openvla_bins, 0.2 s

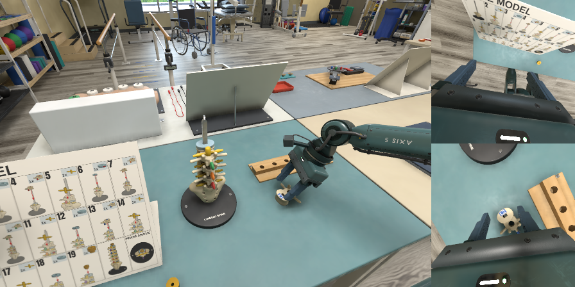R 202 126 590, -42 73 54, -5 -62 79, 60. L -387 32 198, 0 79 62, 95 -19 25, 110. Base. Head -18 38. Camera 526, 0 -79 -62

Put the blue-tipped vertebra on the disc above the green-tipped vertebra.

128 134 132 128 128 128 139 128 128 128 128 128 128 255 128 128 128 128 128
